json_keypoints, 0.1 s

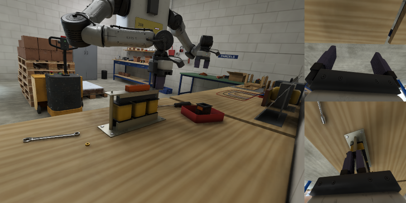R 472 -188 144, 0 0 -100, 100 4 0, 9. L 249 374 228, 0 0 -100, 0 -100 0, 94. Base. Camera 962 -583 252, -77 58 -27, 58 81 10
{"right": {"points": [472.0, -188.2, 264.0, 457.4, -188.6, 144.0, 486.4, -187.6, 144.0]}, "left": {"points": [249.1, 373.9, 347.8, 248.9, 316.9, 227.8, 248.9, 430.9, 227.8]}, "base": [0.0, 0.0, 0.000]}

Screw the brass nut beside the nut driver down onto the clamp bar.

{"right": {"points": [472.8, -188.8, 264.0, 450.8, -185.0, 144.1, 494.5, -192.3, 144.0]}, "left": {"points": [249.5, 373.5, 347.8, 249.4, 316.4, 227.8, 249.4, 430.4, 227.8]}, "base": [0.1, 0.0, 0.000]}
